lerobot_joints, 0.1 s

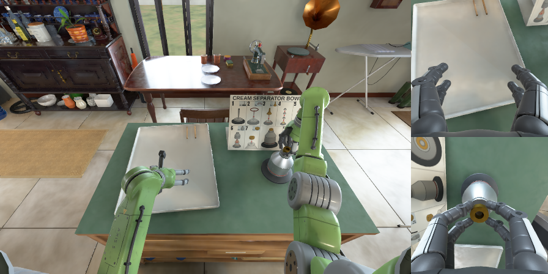R joints 18 23 59 33 64 -153 -144, 585 -362 172, 0 0 -100, -99 -17 0, 20, tips 19 -18 147, 18 19 147, -18 19 147, -18 -20 147. L joints -9 -66 90 88 25 -87 116, 478 137 149, 61 -9 -78, -14 -99 0, 116, tips 19 66 147, 18 -66 147, -18 -66 147, -18 66 146. Torso joints 767. Base. Camera 114 -1 735, 70 0 -72, 0 -100 0
{"right_j1.pos": 18.0, "right_j2.pos": 22.6, "right_j3.pos": 59.0, "right_j4.pos": 33.2, "right_j5.pos": 64.0, "right_j6.pos": -152.6, "right_j7.pos": -143.8, "right_grip.pos": 16, "right_thumb_x.pos": 18.6, "right_thumb_y.pos": -17.5, "right_thumb_z.pos": 147.0, "right_index_x.pos": 18.4, "right_index_y.pos": 18.7, "right_index_z.pos": 146.9, "right_middle_x.pos": -18.4, "right_middle_y.pos": 18.8, "right_middle_z.pos": 146.9, "right_ring_x.pos": -18.4, "right_ring_y.pos": -20.4, "right_ring_z.pos": 146.8, "left_j1.pos": -8.7, "left_j2.pos": -66.3, "left_j3.pos": 90.4, "left_j4.pos": 87.6, "left_j5.pos": 25.2, "left_j6.pos": -87.0, "left_j7.pos": 116.0, "left_grip.pos": 92, "left_thumb_x.pos": 18.7, "left_thumb_y.pos": 66.3, "left_thumb_z.pos": 146.6, "left_index_x.pos": 18.4, "left_index_y.pos": -66.0, "left_index_z.pos": 147.1, "left_middle_x.pos": -18.4, "left_middle_y.pos": -66.0, "left_middle_z.pos": 147.1, "left_ring_x.pos": -18.4, "left_ring_y.pos": 66.0, "left_ring_z.pos": 146.4, "t1.pos": 767.1, "forward.pos": 0.0, "left.pos": 0.0, "turn_left.pos": 0.0}

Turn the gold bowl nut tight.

{"right_j1.pos": 18.0, "right_j2.pos": 22.3, "right_j3.pos": 59.6, "right_j4.pos": 32.7, "right_j5.pos": 63.9, "right_j6.pos": -152.4, "right_j7.pos": -142.5, "right_grip.pos": 1, "right_thumb_x.pos": 18.6, "right_thumb_y.pos": -11.5, "right_thumb_z.pos": 147.0, "right_index_x.pos": 18.4, "right_index_y.pos": 12.7, "right_index_z.pos": 146.9, "right_middle_x.pos": -18.4, "right_middle_y.pos": 12.8, "right_middle_z.pos": 146.9, "right_ring_x.pos": -18.4, "right_ring_y.pos": -15.4, "right_ring_z.pos": 146.8, "left_j1.pos": -8.7, "left_j2.pos": -66.3, "left_j3.pos": 90.4, "left_j4.pos": 87.6, "left_j5.pos": 25.2, "left_j6.pos": -87.0, "left_j7.pos": 116.0, "left_grip.pos": 92, "left_thumb_x.pos": 18.8, "left_thumb_y.pos": 66.2, "left_thumb_z.pos": 146.7, "left_index_x.pos": 18.4, "left_index_y.pos": -66.2, "left_index_z.pos": 147.0, "left_middle_x.pos": -18.4, "left_middle_y.pos": -66.2, "left_middle_z.pos": 147.1, "left_ring_x.pos": -18.4, "left_ring_y.pos": 66.0, "left_ring_z.pos": 147.2, "t1.pos": 767.1, "forward.pos": 0.0, "left.pos": 0.0, "turn_left.pos": 0.0}
